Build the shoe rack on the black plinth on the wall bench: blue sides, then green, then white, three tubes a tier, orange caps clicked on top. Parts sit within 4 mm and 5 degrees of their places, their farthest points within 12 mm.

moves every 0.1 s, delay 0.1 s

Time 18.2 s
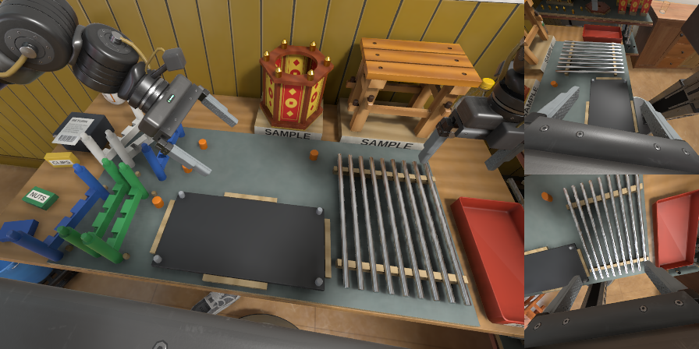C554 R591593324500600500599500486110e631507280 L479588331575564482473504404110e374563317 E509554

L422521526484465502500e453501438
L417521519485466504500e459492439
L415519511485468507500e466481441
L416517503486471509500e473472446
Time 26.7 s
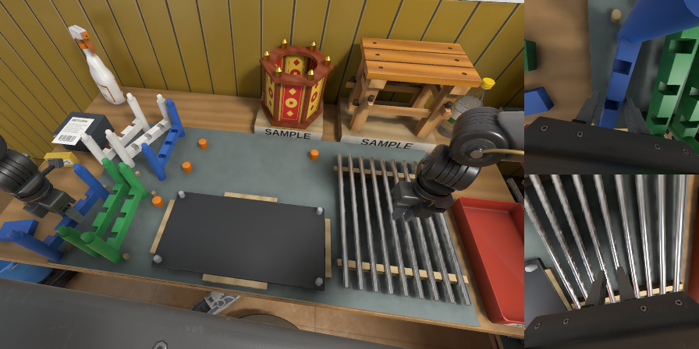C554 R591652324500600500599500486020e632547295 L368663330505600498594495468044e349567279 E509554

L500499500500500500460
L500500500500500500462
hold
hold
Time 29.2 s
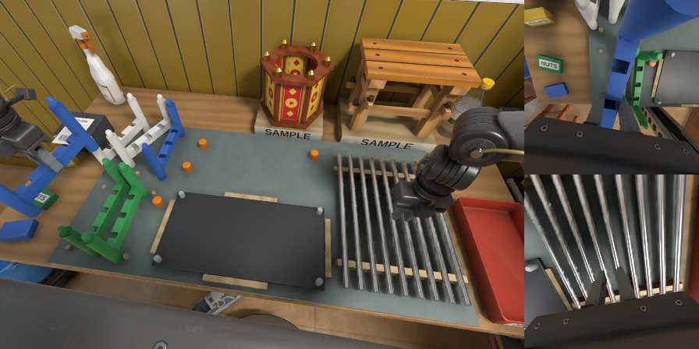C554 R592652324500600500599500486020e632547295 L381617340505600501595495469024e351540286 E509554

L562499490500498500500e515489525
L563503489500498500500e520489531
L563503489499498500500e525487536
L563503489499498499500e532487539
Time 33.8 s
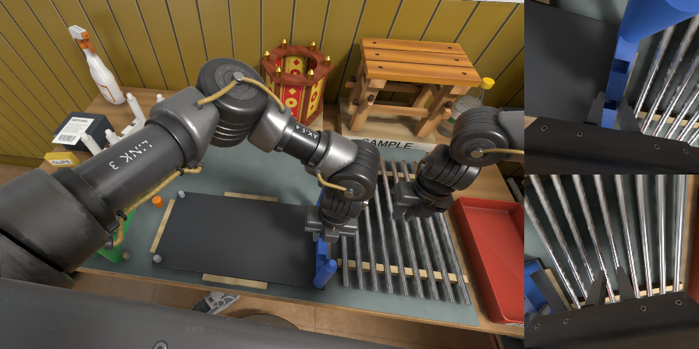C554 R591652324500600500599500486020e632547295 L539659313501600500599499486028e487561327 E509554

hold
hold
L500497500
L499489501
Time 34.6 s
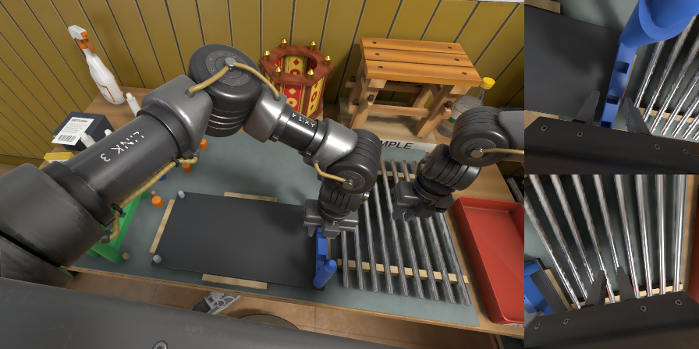C554 R591652324500600500599500486020e632547295 L537651314501600500599499486044e483555329 E509554

L453481532
L447489536499500500500
L448492536
L448492536500500499500e445488511
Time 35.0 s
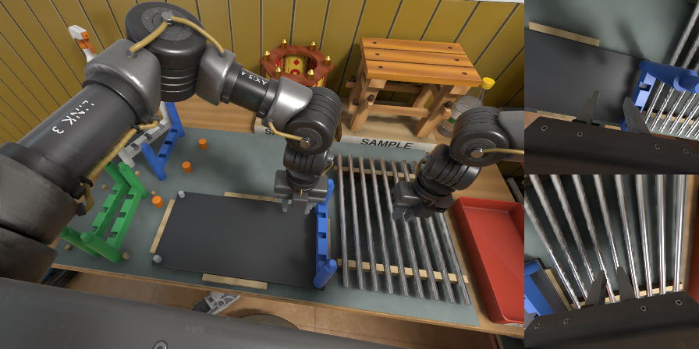C554 R591652324500600500599500486020e632547295 L519642327501600500599498486044e464547338 E509554

L448492536e445487508
L447492536e448488504
L449493536e451490501
L448493536e453491498
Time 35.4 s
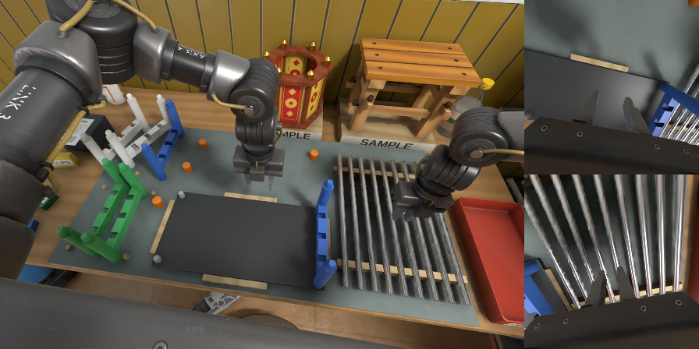C554 R591652324500600500599500486020e632547295 L497639342503600500599497486044e441542341 E509554

L448492537500500500500e455492496
L448492536e457491494
L447492537
L448492536500500499500
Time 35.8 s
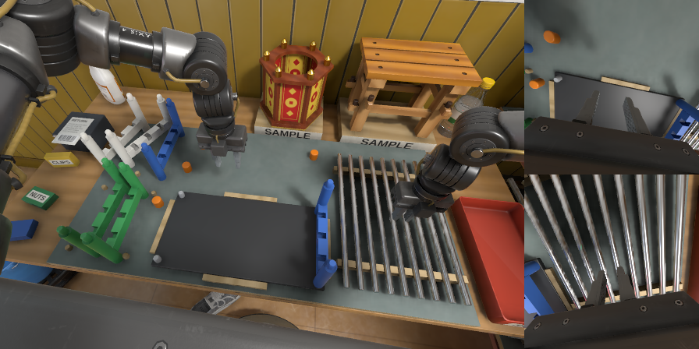C554 R591652324500600500599500486020e632547295 L475635358503600499599497486044e421538340 E509554

L448493536
L449492536
L449492536
L448492536
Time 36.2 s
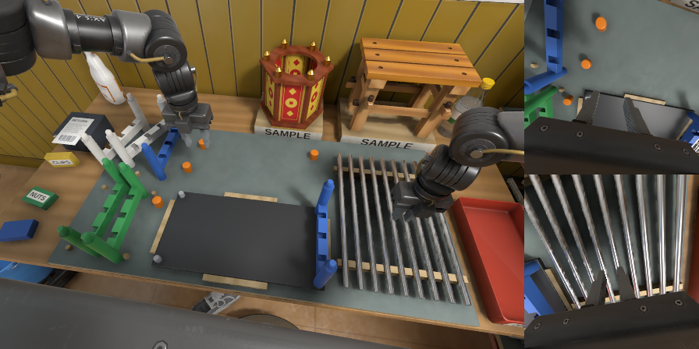C554 R592652324500600500599500486020e632547295 L453632373504600499599496486044e409537337 E509554

L449493535500500500500
L450492535
L453493534
L463495527501500500500
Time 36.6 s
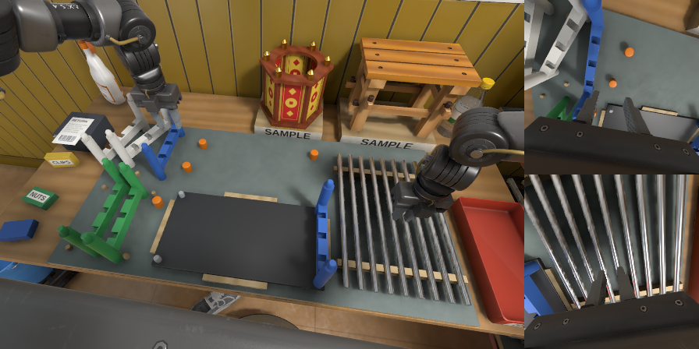C554 R591652324500600500599500486020e632547295 L431629389505600499599495486044e406537336 E509554

L475496518
L488498509
L496499503
hold
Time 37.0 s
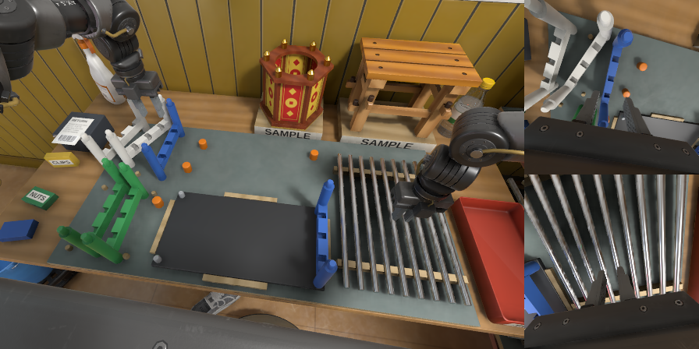C554 R591652324500600500599500486020e632547295 L419627397505600499599495486044e410539337 E509554

hold
L501509500e502511501
L501520500e502520502
L500534499
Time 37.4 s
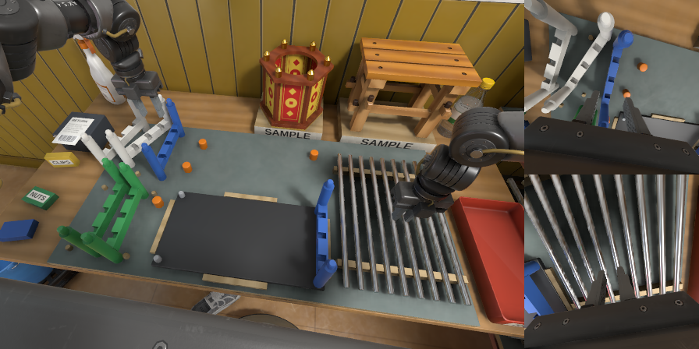C554 R591652324500600500599500486020e632547295 L419628397505600500599495486044e410540338 E509554

L500542499
L501545499
L501540500
L501536500
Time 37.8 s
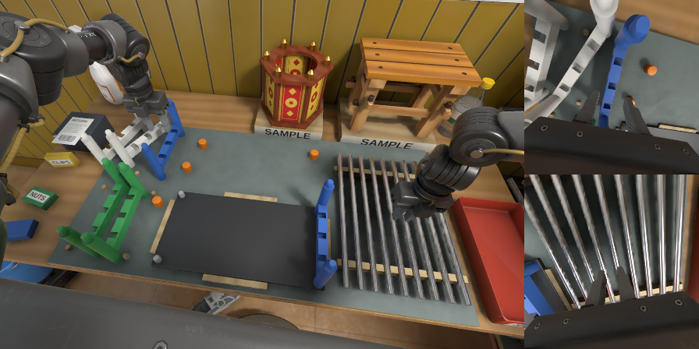C554 R591652324500600500599500486020e632547295 L420645397505600499599495486044e412552338 E509554

L500535500
L499530500
L500524500
L500513500
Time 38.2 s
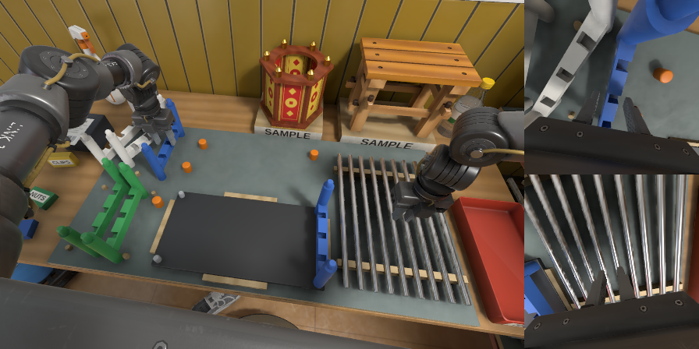C554 R591652324500600500599500486020e632547295 L419659397505600499599495486044e418564339 E509554

hold
hold
L500499500500500500460
L500499500500500500460
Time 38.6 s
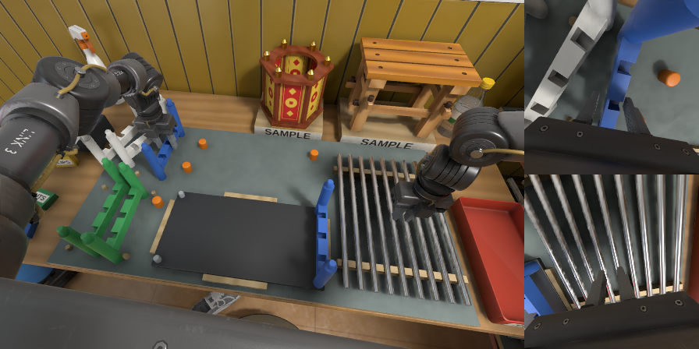C554 R591652324500600500599500486020e632547295 L420663397505600499599495486044e419567338 E509554

L500500500500500500460
L500500500500500500472
hold
hold
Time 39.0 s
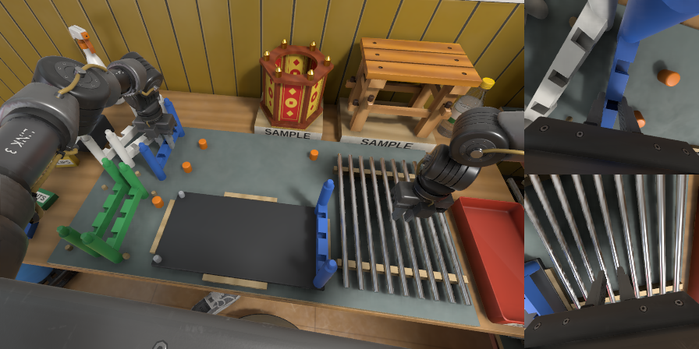C554 R591652324500600500599500486020e632547295 L420662397505600499599495486024e419567339 E509554

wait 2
L500490499
L500480496
L502468485500499500500
L506464471
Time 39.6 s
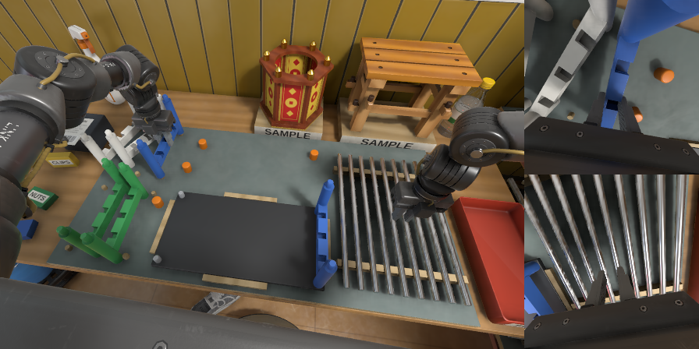C554 R591652324500600499599500486020e632547294 L420657395504600499599496486024e416563338 E509554

L509470457500500500500
L511484446
L513494441499500501500
L514498439
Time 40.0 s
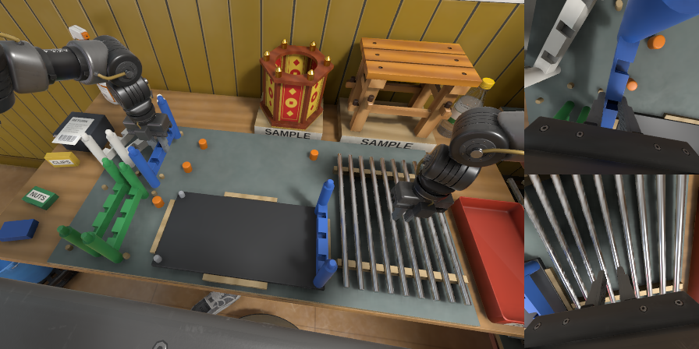C554 R591652324500600500599500486020e632547295 L424647377504600500599496487024e394551332 E509554

L514500439499500501500
L513500439499500501500
L513499439499500501500
L513500439499500501500
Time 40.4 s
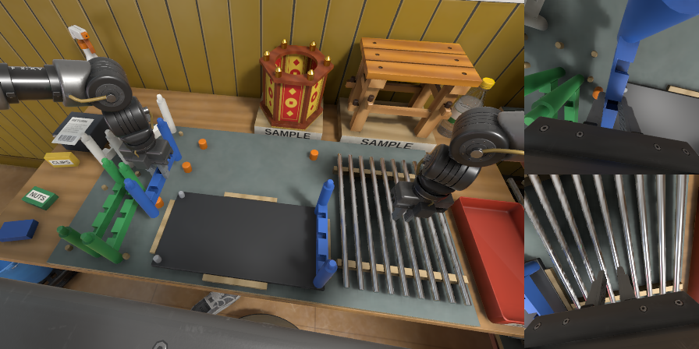C554 R591652324500600499599500486020e632547295 L429646352502600500599498487024e382550324 E509554

L512501443499500501500
L510503451499500501500e501505500
L507510467e505505503
L504515482e505508503
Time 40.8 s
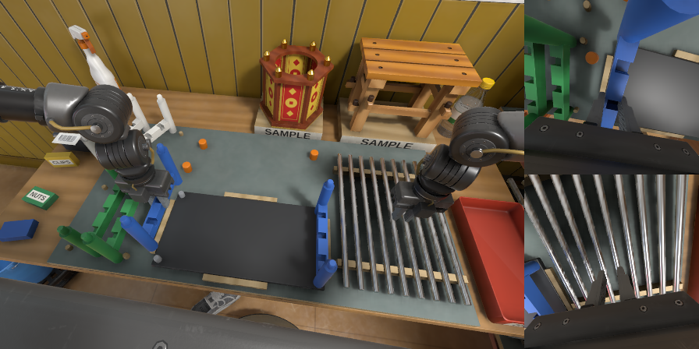C554 R591652324500600500599500486020e632547295 L434647330500600500599500486024e379552322 E509554

L501511493e503507501
Le501503500
hold
hold
